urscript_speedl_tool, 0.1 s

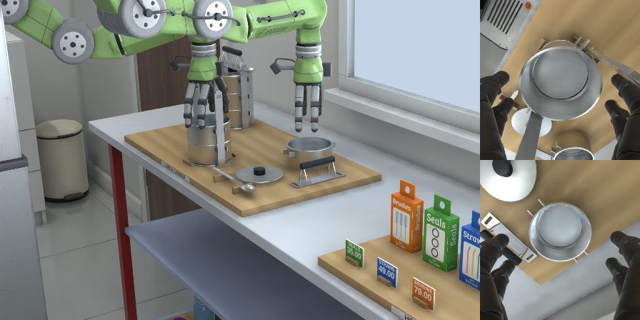R 144 543 1844, 0 100 0, 16 1 99, 120, tips 18 -68 147, 18 68 147, -18 68 147, -18 -68 147. L -102 542 1902, 0 100 0, 40 0 92, 120, tips 19 68 147, 18 -68 147, -18 -68 147, -18 68 147. Base. Camera 678, -1 33 94, 100 4 0

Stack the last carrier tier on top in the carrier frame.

speedl(in_tool([0.000, 0.001, 0.065, -0.01, -0.01, -0.10]), a=5) # right
rq_move(12) # right
set_thumb([0.000, 0.000, 0.000]) # right
set_index([0.000, 0.000, 0.000]) # right
set_middle([0.000, 0.000, 0.000]) # right
set_ring([0.000, 0.000, 0.000]) # right
speedl(in_tool([0.004, 0.004, -0.193, 0.00, 0.00, 0.00]), a=5) # left
rq_move(12) # left
set_thumb([0.000, 0.000, 0.000]) # left
set_index([0.000, 0.000, 0.000]) # left
set_middle([0.000, 0.000, 0.000]) # left
set_ring([0.000, 0.000, 0.000]) # left
set_base([0.000, 0.000, 0.00])
